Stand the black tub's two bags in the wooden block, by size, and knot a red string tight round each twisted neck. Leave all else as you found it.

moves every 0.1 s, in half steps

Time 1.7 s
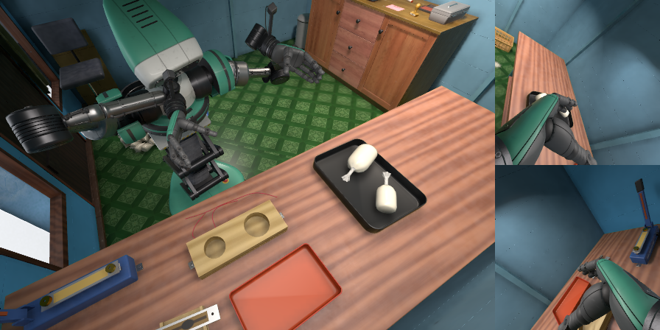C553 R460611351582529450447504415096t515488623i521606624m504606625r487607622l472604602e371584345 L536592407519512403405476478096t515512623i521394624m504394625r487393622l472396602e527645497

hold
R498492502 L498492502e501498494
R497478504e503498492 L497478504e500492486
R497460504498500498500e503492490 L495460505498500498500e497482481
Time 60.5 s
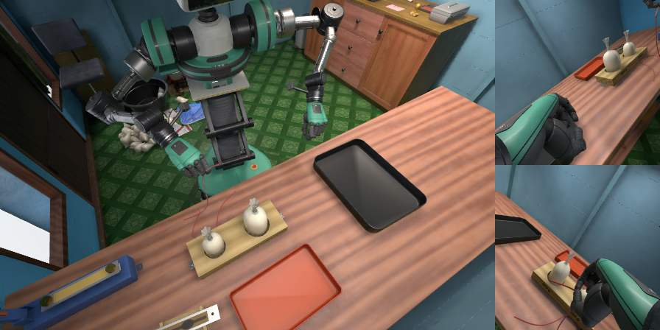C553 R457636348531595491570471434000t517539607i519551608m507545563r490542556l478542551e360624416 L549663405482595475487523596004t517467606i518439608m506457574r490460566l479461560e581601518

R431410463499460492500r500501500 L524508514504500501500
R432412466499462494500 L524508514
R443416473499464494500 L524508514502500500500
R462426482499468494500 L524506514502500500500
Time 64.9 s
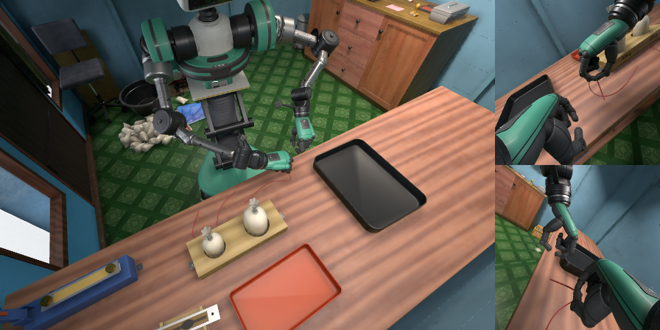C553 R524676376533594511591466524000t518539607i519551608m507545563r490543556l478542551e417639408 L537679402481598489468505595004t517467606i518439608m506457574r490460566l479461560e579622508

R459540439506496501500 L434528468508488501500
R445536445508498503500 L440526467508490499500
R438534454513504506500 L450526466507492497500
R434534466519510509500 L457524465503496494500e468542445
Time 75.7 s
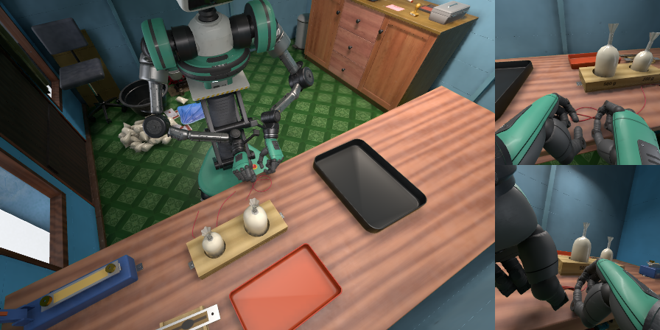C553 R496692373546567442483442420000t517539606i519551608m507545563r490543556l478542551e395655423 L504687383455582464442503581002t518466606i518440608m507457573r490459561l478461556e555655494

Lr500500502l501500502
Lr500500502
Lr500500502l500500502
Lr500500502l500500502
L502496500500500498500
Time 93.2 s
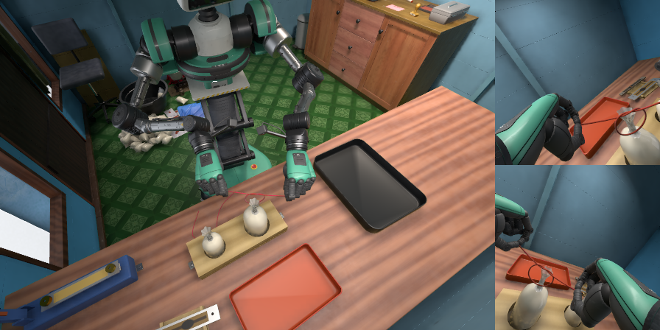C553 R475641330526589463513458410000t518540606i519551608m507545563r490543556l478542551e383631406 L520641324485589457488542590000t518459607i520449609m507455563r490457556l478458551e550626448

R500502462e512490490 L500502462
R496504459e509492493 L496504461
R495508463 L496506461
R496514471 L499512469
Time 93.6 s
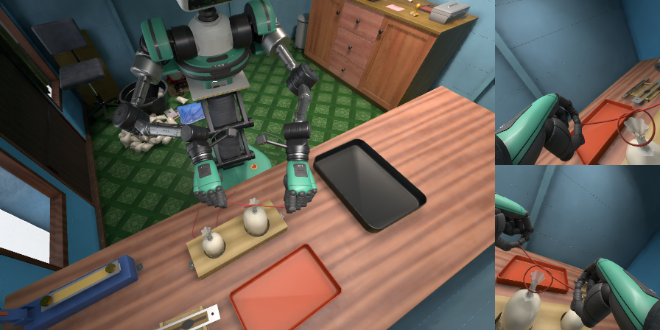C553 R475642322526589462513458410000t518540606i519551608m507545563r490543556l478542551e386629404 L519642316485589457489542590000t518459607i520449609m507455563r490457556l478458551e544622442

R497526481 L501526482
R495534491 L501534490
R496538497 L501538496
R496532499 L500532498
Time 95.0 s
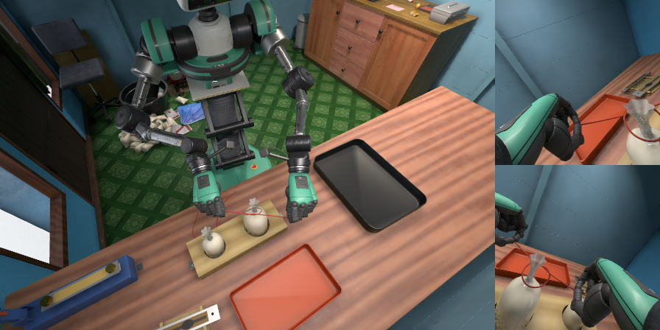C553 R472653321527589462513458410000t518540606i519551608m507545563r490543556l478542551e384633407 L522653314485589456488542590000t518459607i519449608m507455564r490457557l478458552e540625441

R472510514500502502500t503519487m500500499l501500500 L527512508500500498500
R470506514499502504500 L523508508501498496500
R470504514499504506500 L519504507501496494500
R470502514499504508500e475492506 L517500507501496492500
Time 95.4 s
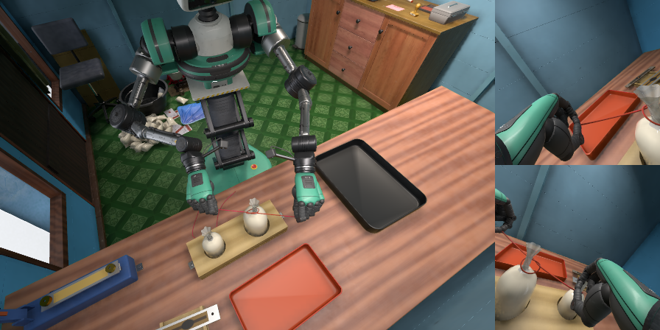C553 R465654323524589461513458410000t518540606i519551608m507545562r490543556l478542551e378634409 L527655316488589457488542590000t518459607i519449608m507455563r490457556l478458551e543626443

R472500512499504508500 L515498506501498494500
R476498509499502506500 L514498504501498494500
R481500507499502504500 L512500504
R483500504499502504500 L508498501501498496500
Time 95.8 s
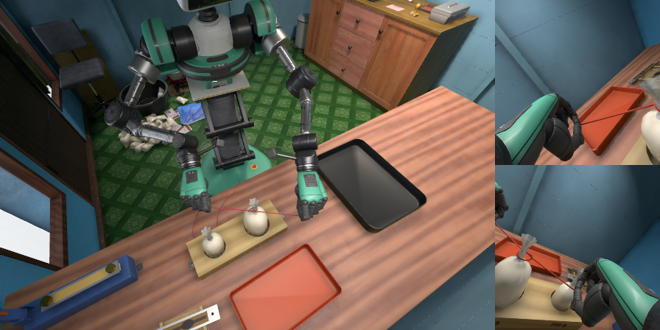C553 R460654325519590460513457410000t518540606i519551608m507545562r490543556l478542551e374632411 L530655317492590457488542590000t518459607i519449608m507455563r490457556l478458551e544626443

R487500504 L508500501501498496500
R490498502499500504500 L506498501
R490498502 L508500501500498498500
R492498501 Lt503480486
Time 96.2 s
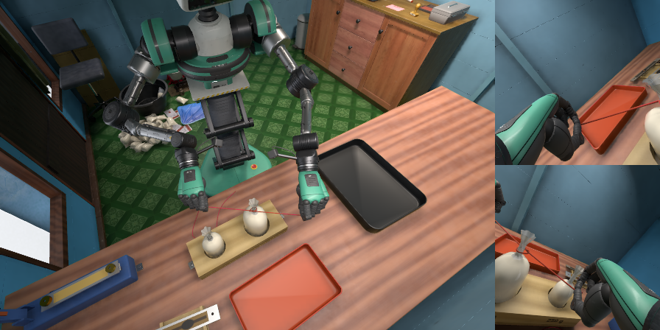C553 R458654326517590460513457411000t518540606i519551608m507545562r490543556l478542551e373632411 L531655317494590457488542590000t518459607i519449608m507455563r490457556l478458551e544625443

R492500501
hold
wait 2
R494498499 L506498501
R492498501 L508498501
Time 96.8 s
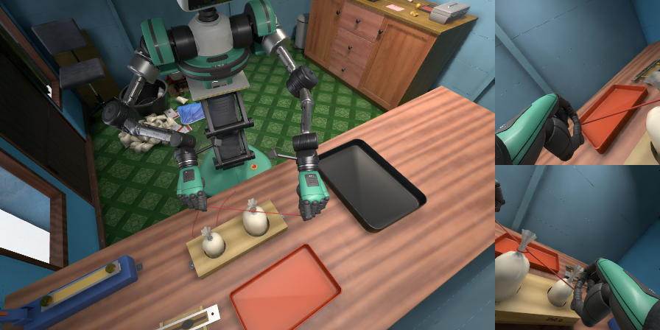C553 R457655326517590460513457411000t518541606i519551608m507545562r490543556l478542551e372632411 L532655317495590457488542590000t518459607i519449608m507455563r490457556l478458551e544625443

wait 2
R494500499
hold
R494500499500502500500l500500499
R498504498t502513491i503488490m500500503r500499502l500499501 L504504501t502486490i503512490m500500502r500501502l500501501e504496501
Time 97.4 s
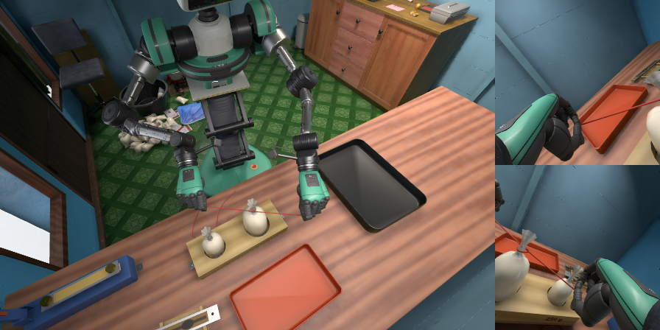C553 R457655326517590459513457411000t518541606i519551608m507545562r490543556l478542551e372632411 L532655317495590457488542590000t518459607i519449608m507455563r490457556l478458551e544625443

R504510499t500502497i500500497m500499506r500496504l501498505 L498510502t501498496i501500496m500501507r500501504l501502505
R508512499t500494500i499509500m500499510r500498508l500499505 L494512501t500507499i499492499r500502508l500501505
R508510499t500492500i499510500r500499507l500499504 L490510502t500509500i499491500m499501508r500501505l500501503
R506506499t500492501i499509501 L492506501t500509501i498491501m499500506l500500502
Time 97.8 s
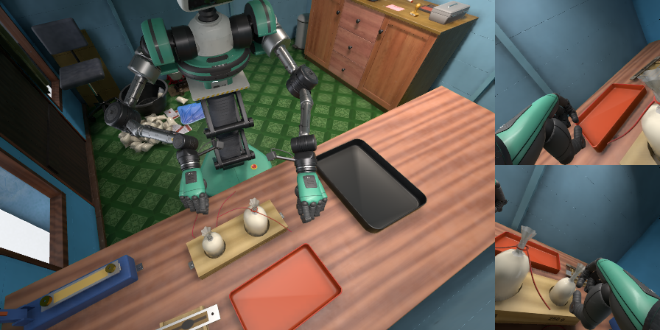C553 R458657326516590459513457410002t518535606i518560608m507544572r490540564l478540556e373633411 L530657317495590457488542590002t518465606i518441607m506457572r490459563l478460556e544626444

Rt500497501i500503500m499500502r500500502l500500502 L496502501t500503501i499496501m500500502r500500502l500500502
Rr500500501l500500502 Li500499500m500500502l500500502
Ri500499500m500500501r500500501 Li500501500m500500501r500500502
hold
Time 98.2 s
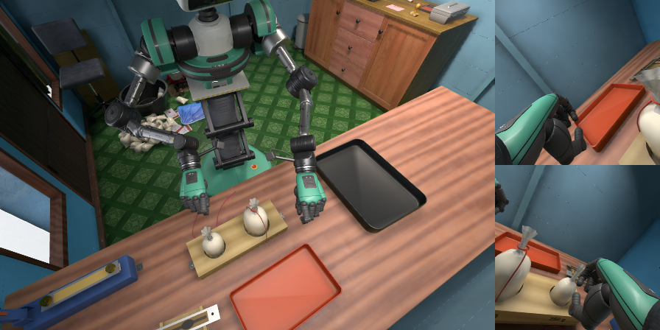C553 R459657326516590459513457410004t518533607i518561608m506543574r490540566l478540558e374633411 L530657317495590457488542590004t518467607i518439608m506457574r490459565l478460558e544626444

Lr500501501l501501501
Rl501499501
hold
hold
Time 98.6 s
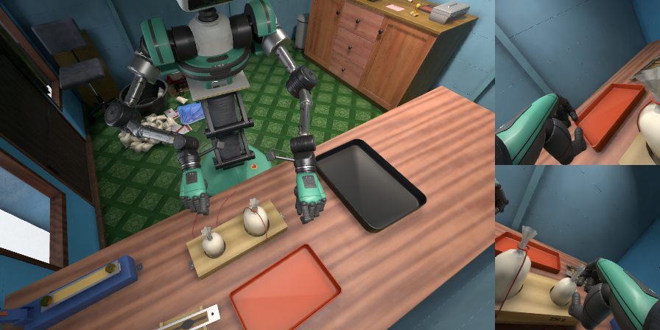C553 R459657326516590459513457410004t518533607i518561608m506544574r490540566l479539559e374633411 L530657317495590457488542590004t518467607i518439608m506457574r490460566l479461559e544626444

hold
R496486501 L504486501
R491474503 L508472501
R490464511502496502500 L510458512500502500500
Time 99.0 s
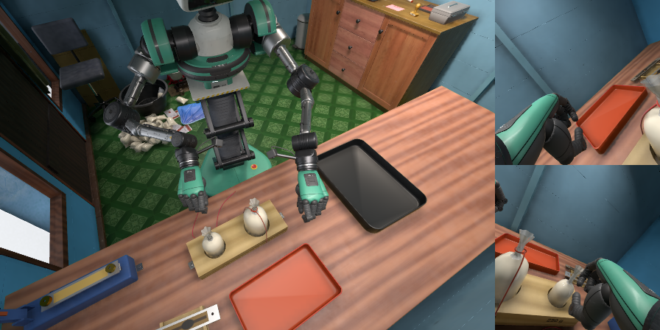C553 R458654326517590460513457410004t518533607i518561608m506544574r490540566l479539559e373632411 L531653317495590457488542590004t518467607i518439608m506457574r490460566l479461559e545625444

R492466523506492503500 L508454527502502500500
R500488542509484505500 L504464553504504503500
R509520560515478508500e474486508 L496484578506506503500
R519552574519472511500e478492511 L489504601507508505500
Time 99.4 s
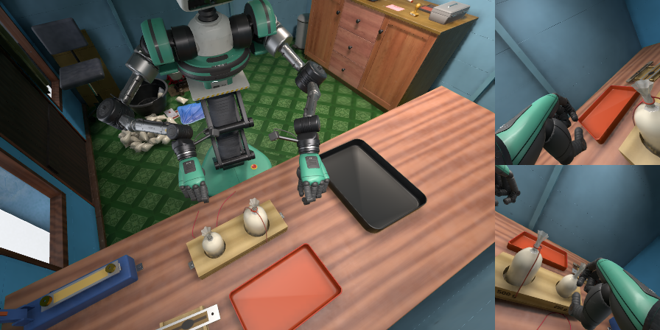C553 R458654336517594469526466410004t518533607i518561608m506544574r490540566l479539559e368629412 L531647330493591459491540591004t518467607i518439608m506457574r490460566l479461559e554626451

R528570583521468511500e484502512 L481518614507510505500
R531582588521466511500e490510513 L478526622509510505500e561516590
R531582588521464511500e495512509 L477528626509510505500e557508591
R531582590523464511500e501512506 L477526626509510505500e551500593
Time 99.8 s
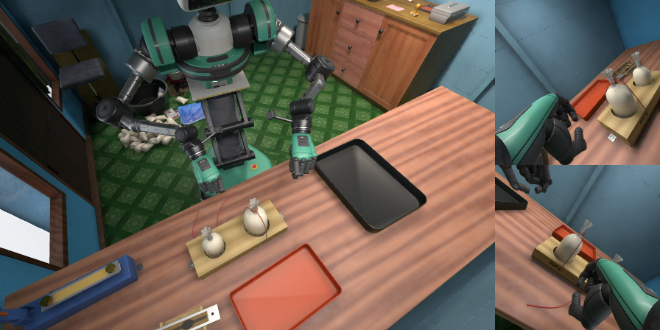C553 R465671356514598487551482416004t518533607i518561608m506544574r490540566l479539559e366630414 L527652356487593464495535593004t518467607i518439608m506457574r490460566l479461559e567630469

R529582587523466511500 L477528624511510508500
R529574579521470511500 L478524622511510508500
R524564568517474509500 L478524620509510505500
R519546551511480506500 L479524610509510505500
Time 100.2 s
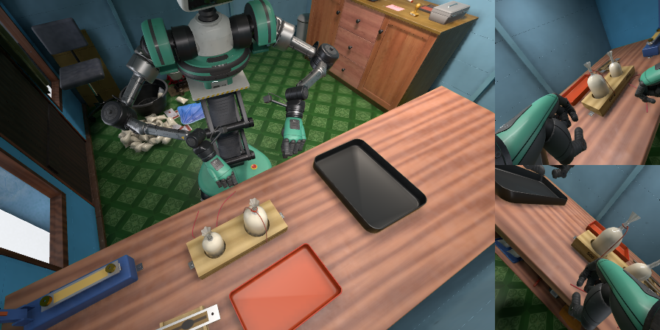C553 R470686372508600503568497427004t518533607i518561608m506544574r490540566l479539559e368634415 L523657381482594471500530595004t518467607i518439608m506457574r490460566l479461559e575628489

R511530532508486503500 L482520594507508505500
R506512515 L486516569506506503500
R501504504 L492510543506504503500
L497504520
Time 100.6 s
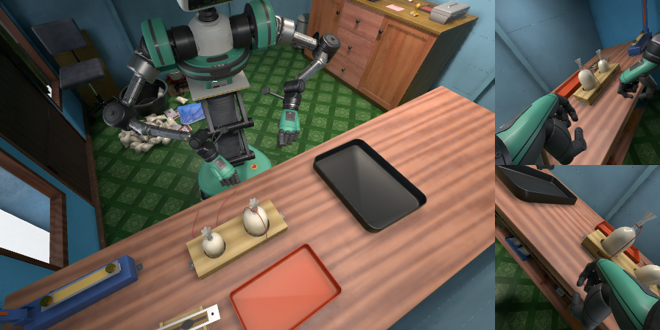C553 R471689375507600506571499430004t518533607i518561608m506544574r490540566l479539559e369635415 L520660394479594475503526596004t518467607i518439608m506457574r490460566l479461559e579623500

hold
hold
L500500500
B500499501
B502492506
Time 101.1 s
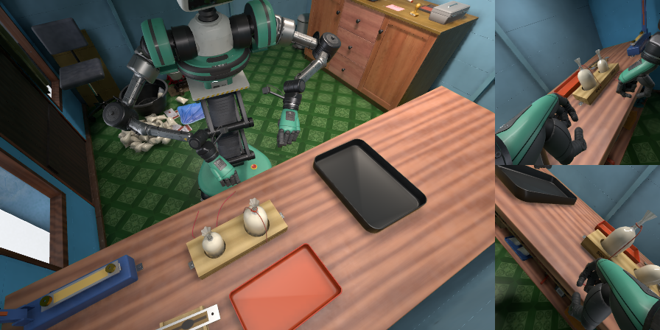C553 R472689375506600506572499430004t518533607i518561608m506544574r490540566l479539559e369635415 L520660395478594475503526597004t518467607i518439608m506457574r490460566l479461559e579622501

B506479515
B511464525
L491500495500500498500 B515452532
B517446536
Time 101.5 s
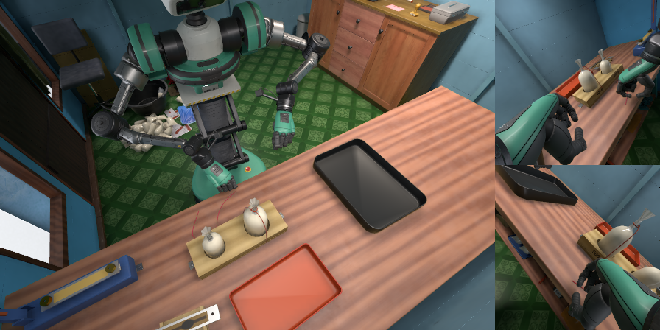C553 R467689367506600506577499436004t518533607i518561608m506544574r490540566l479539559e364635402 L514660390480594474496526596004t518467607i518439608m506457574r490460566l479461559e567622501

R496500497502500500500 B517445537
B516451535
B513461528
B508474519
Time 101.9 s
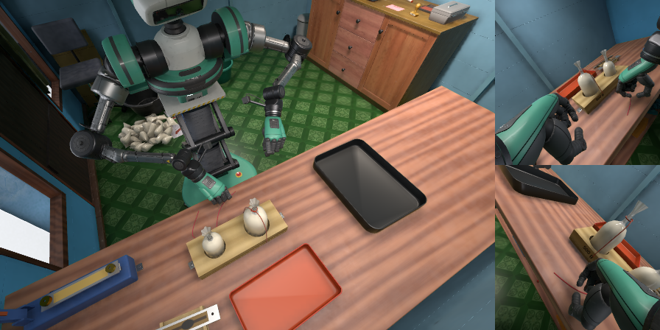C553 R462689356505600508582500443004t518533607i518561608m506544574r490540566l479539559e356635380 L507660383483595472487526596004t518467607i518439608m506457574r490460566l479461559e549622499

B503488508
hold
hold
hold
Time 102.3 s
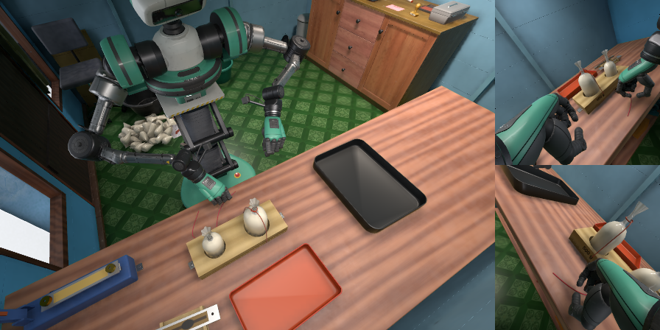C553 R463689356505600507583500444004t518533607i518561608m506544574r490540566l479539559e355635377 L507660384483594472486526596004t518467607i518439608m506457574r490460566l479461559e546622499

hold
hold
hold
hold
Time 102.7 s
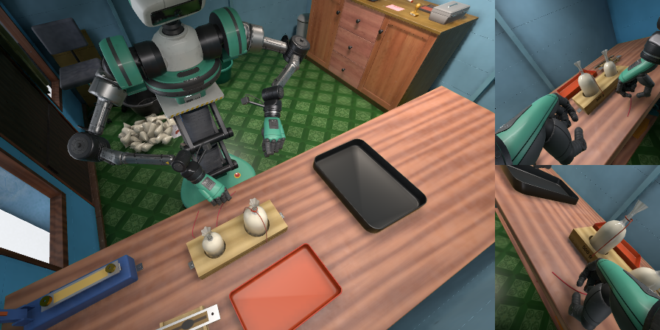C553 R462689356505600507583500444004t518533607i518561608m506544574r490540566l479539559e355635377 L507660384483595472486526596004t518467607i518439608m506457574r490460566l479461559e546622499

hold
R505508497498502498500
R507518495497504495500
R511528494497504495500
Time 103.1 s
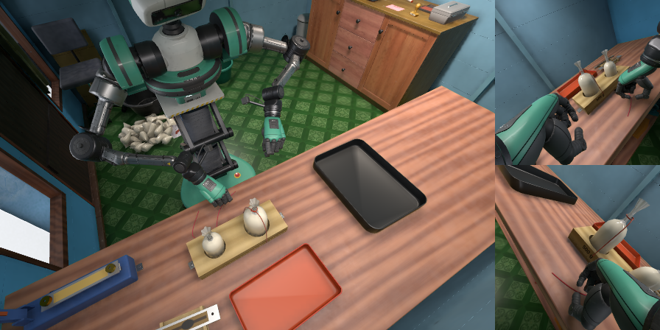C553 R464691355507600506582498442004t518533607i518561608m506544574r490540566l479539559e355636378 L507660384483595472486526596004t518467607i518439608m506457574r490460566l479461559e546622499

R511530492495504495500
R509528495
R504522499498502498500
R500514498
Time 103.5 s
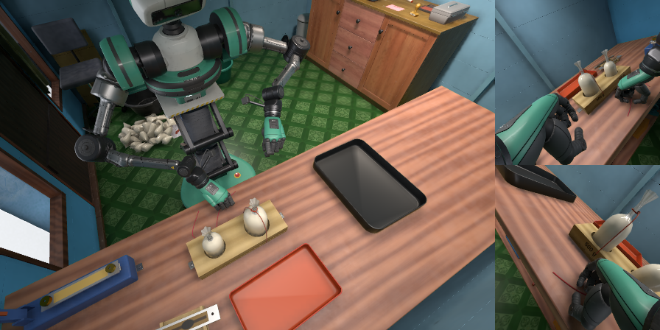C553 R465697354509600504581495441004t518533606i518561608m506544574r490540566l479539559e357639379 L507660384483594472486526596004t518467607i518439608m506457574r490460566l479461559e546622499

R500510500
hold
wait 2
R500504500t500504501i500495500
hold
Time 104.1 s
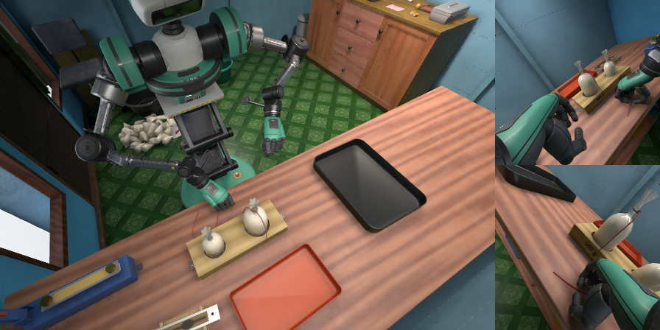C553 R465697354509599504580495441002t517534606i518560608m506544574r490540566l479539559e357640379 L507660384483594472486526596004t518467607i518439608m506457574r490460566l479461559e546622499

Ri501495500
Ri501495500
R498502500i501495500
Rt500501501
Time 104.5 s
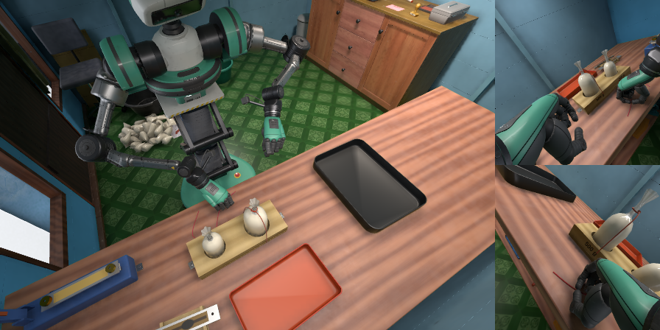C553 R465697354509599504580495441000t518538606i519553608m506544574r490540566l479539559e357640379 L507660384483594472486526596004t518467607i518439608m506457574r490460566l479461559e546622499

Rt500502500i500495499
Rt500503500
Rt500504500
hold
Rt500501499i501498498
R500500500t500504498i501495497m500500499r500500499l500500499
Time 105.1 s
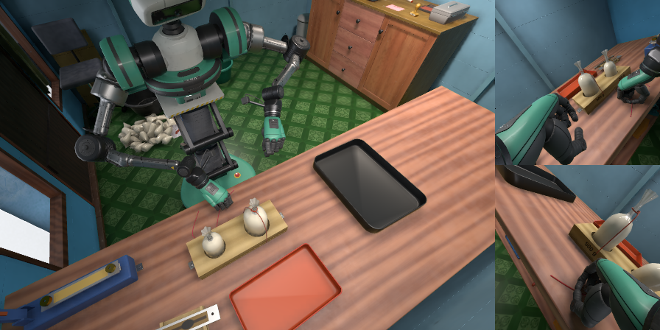C553 R465697354509599504580495441000t518539607i519551608m507544574r490540566l479539559e357640379 L507660384483594472486526596004t518467607i518439608m506457574r490460566l479461559e546622499

R500496500t501507496i502492495m500500497r500500497l500500497
R500486498t501508496i502491495l501500497
R499476496i502492494m500500497r500500497
R494462485499498496500i502492494m500500497r500500497l501501498
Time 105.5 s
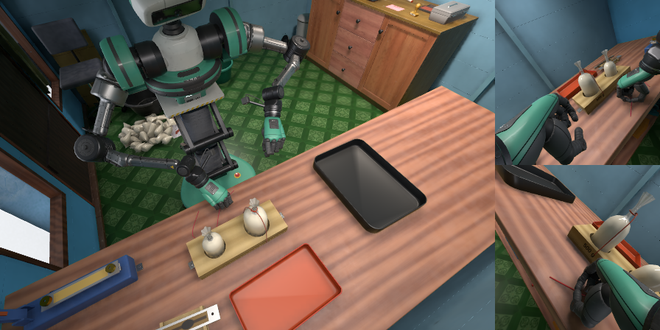C553 R465695354509600504580495441000t518539607i519550608m507544571r490540563l479539557e357639379 L507660384483594472486526596004t518467607i518439608m506457574r490460566l479461559e546622499

R490448472497496493500m500500497l500500498
R484432457495494491500m500500497r500500497l500500498
R478424446496492489500m500500497r500500497l500500498
R472416441496492487500m500500497l500501498 L504502503
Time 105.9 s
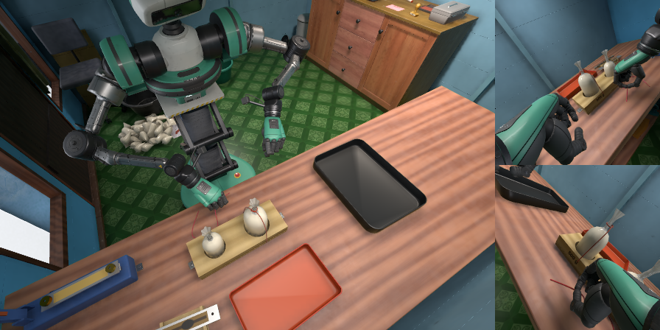C553 R462681345515599501582488445000t518539607i519550608m507544567r490540560l479539554e351632377 L507660384483594472486526596004t518467607i518439608m506457574r490460566l479461559e546622499

R468412443496492485500m500500497r500501497l500501498 L508504503
R459408449496490487500m500500497e458444498 L515506508502500500500
R452408456496490489500m500501498l500501499 L521508511504500501500
R447404464498490490500r499501499l500501499 L526510514504500501500
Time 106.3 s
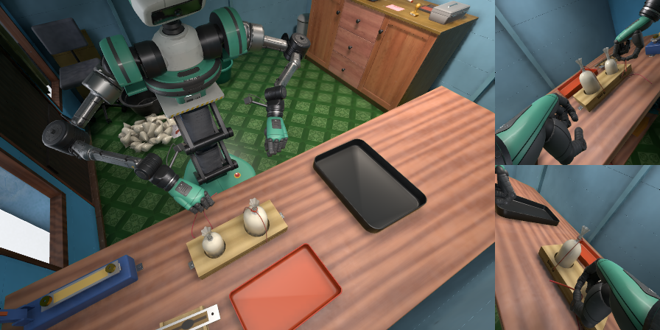C553 R454662334524597499584479451000t518539607i519550608m507544563r491541557l479541552e343621377 L510662385483595473486525596004t518467607i518439608m506457574r490460566l479461559e546620501

R444406471500490490500 L530512515504500501500
R447402478500490490500r499502499l500501499 L532512515504500501500
R452400485500490490500 L532514515506500501500
R462396494501490492500 L532514515
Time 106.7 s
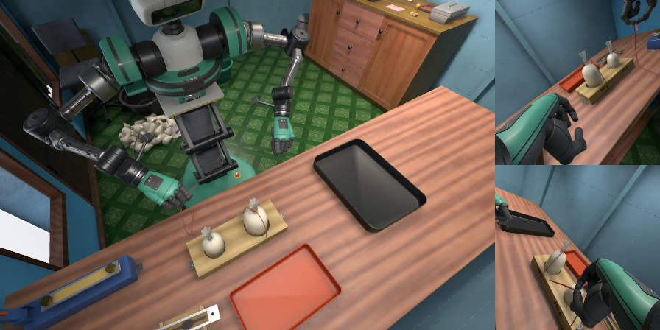C553 R443642329531595500586472457000t518539607i519550608m507545563r490543556l478542551e334612380 L516665388482596476486521597004t518467607i518439608m506457574r490460566l479461559e547616504

R475396504501490492500 L532514515504500501500
R488396514501490492500 L530512515504500501500
R497404520501492494500 L525510512504500501500
R503426519501494496500 L519508509504500501500
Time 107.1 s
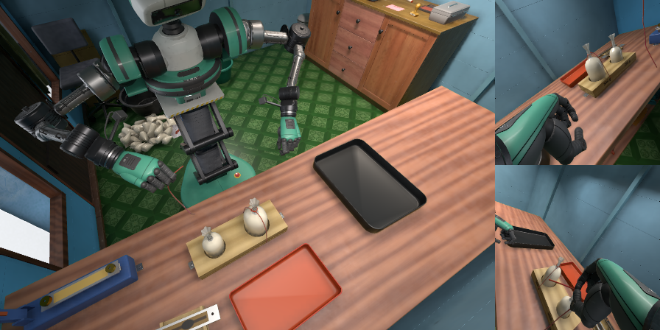C553 R440620332536593502587467463000t518539607i519550608m507545563r490543556l478542551e332608380 L522667391482596479486519597004t518467607i518439608m506457574r490460566l479461559e547613507

R509454518501494496500 L511506506
R512486512 L506502503
R511508508
R508516503
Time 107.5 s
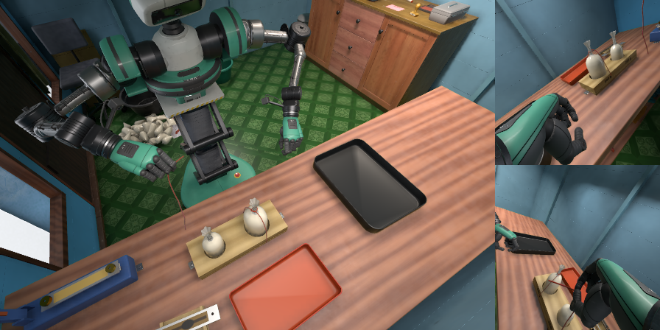C553 R442615335538593503587466465000t518539607i519550608m507545563r490543556l478542551e334608379 L524668392482596480486517597004t518467607i518439608m506457574r490460566l479461559e547613508

R502512500
hold
hold
hold
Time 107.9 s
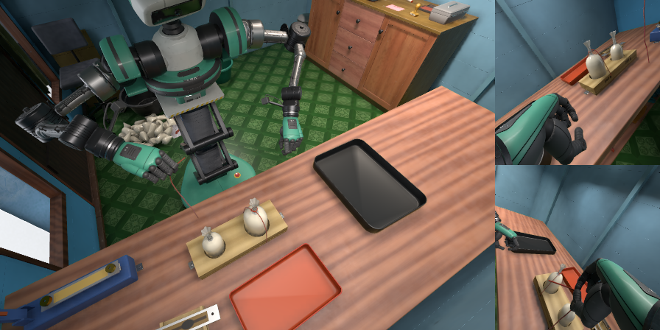C553 R442617335538593503587466465000t518539607i519550608m507545563r490543556l478542551e333608379 L524668392482596480486517597004t518467607i518439608m506457574r490460566l479461559e547613508

hold
R509506509498498500500e498494500
R519516519498494502500
R536528532496490501500
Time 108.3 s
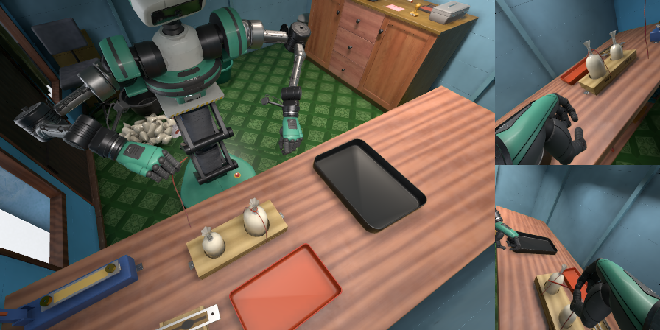C553 R444619336537593503588466467000t518539607i519550608m507545563r490543556l478542551e334608379 L524668392482596480486517597004t518467607i518439608m506457574r490460566l479461559e547613508

R548538544491486503500
R553546550490484502500
R553550554491482503500
R551554554494482501500
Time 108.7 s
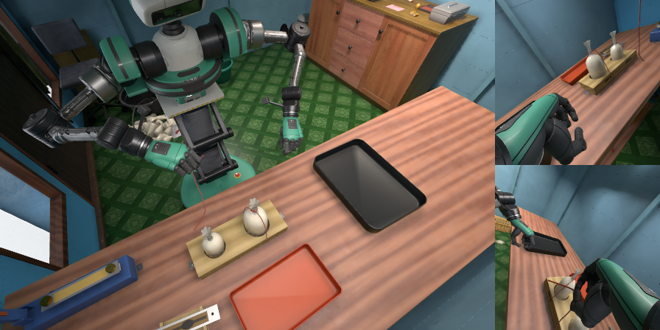C553 R455628346535594502592466479000t518539607i519550608m507545563r490543556l478542551e339612376 L524668392482596480486517597004t518467607i518439608m506457574r490460566l479461559e547613508

R547558552494482501500
R543562551492482501500
R541562549492482499500
R541564551494482499500
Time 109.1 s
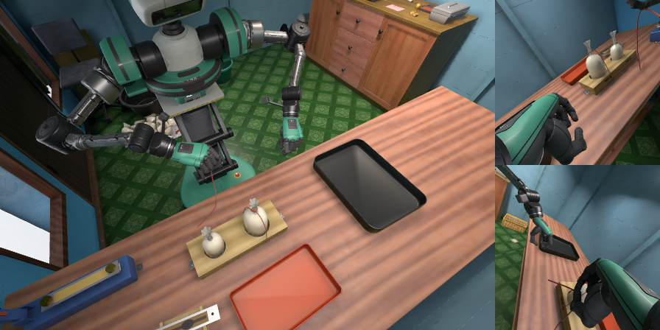C553 R464641357534594501594466494000t518539607i519550608m507545563r490543556l478542551e344619375 L524668392482596480486517597004t518467607i518439608m506457574r490460566l479461559e547613508

R543562549494482499500 L498500500
R546562543496482501500 L492502497
R552562534498482502500e548530491 L483506493502496500500
R555562524498482500500 L468512485506492501500
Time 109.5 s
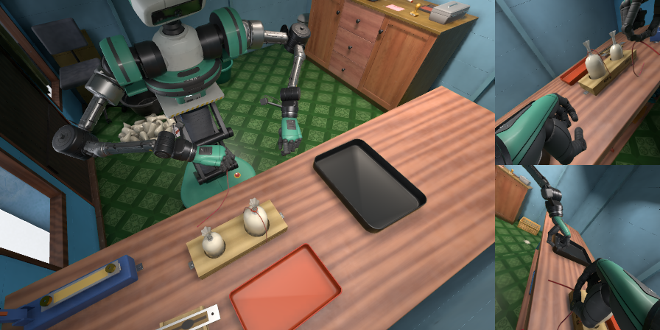C553 R474654366534594503594466507000t518539607i519550608m507545563r490543556l478542551e353626373 L522669391482596480485517597004t518467607i518439608m506457574r490460566l479461559e547614507

R556560515498482498500 L455518479508490503500
R549560495500484500500 L441524473508488503500
R540556474500486500500 L434524470508488501500
R527554452500488500500 L430524469510486501500
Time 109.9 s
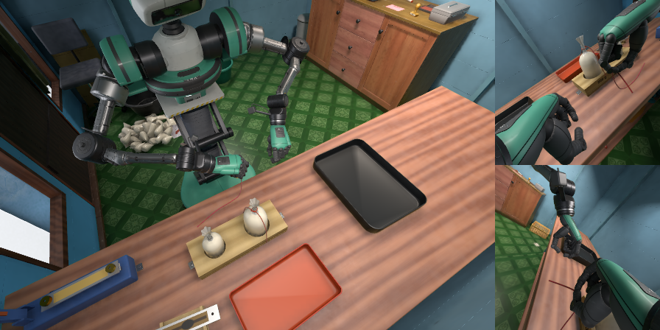C553 R485667365533594507592466519000t518539607i519550608m507545563r490543556l478542551e365633372 L511673386481597485477511597004t518467607i518439608m506457574r490460566l479461559e545626497

R515552438500490500500 L430526469510486501500
R496548433502492500500 L430526469510486501500
R477544436504494501500 L430526467508486501500e468552430
R459540439506496501500 L436526468508488501500
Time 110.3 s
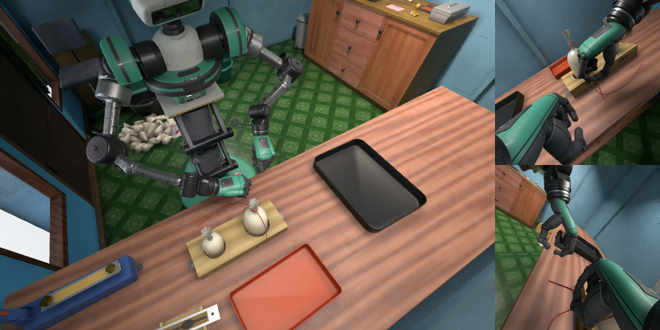C553 R485677352532594511591466524000t518539607i519550608m507545563r490543556l478542551e372636373 L496679380481598489466504594004t518467607i518439608m506457574r490460566l479461559e538639483

R446536443508498501500 L442524467506490499500
R438534454513502506500 L450522466507492497500
R434534468519510509500 L457522463505496495500
R430532483527520512500e459496504 L463522464503498494500
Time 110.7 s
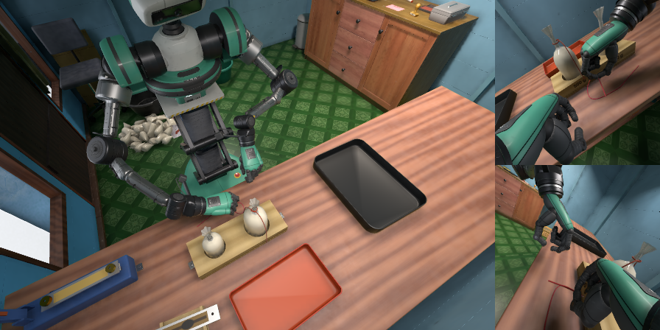C553 R472685343529594520592467519000t518539607i519550608m507545563r490543556l478542551e370638374 L485684373483598493461500592004t518467607i518439608m506457574r490460566l479461559e530646471

R428530497534530515500 L467520465503500494500
R432526508539538510500 L472518468501500494500
R441522515538542504500 L476516472501500494500
R459516514530536500500 L483512481
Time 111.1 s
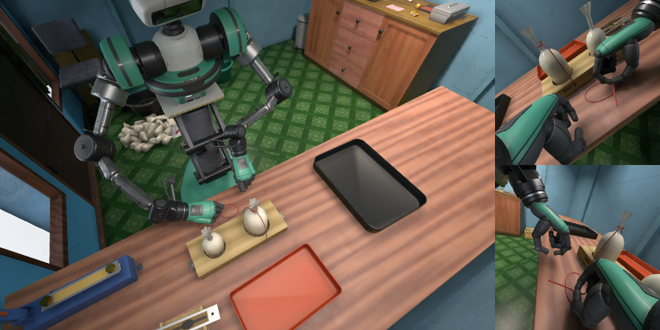C553 R458691344531588536595472486000t518539607i519550608m507545563r490543556l478542551e356638378 L479689366487599495461500592004t518467607i518439608m506457574r490460566l479461559e524649462

R476508509520524499500 L490506488500500498500
R491504507510512500500 L497502493500500498500
R495502503504506501500
L500500500
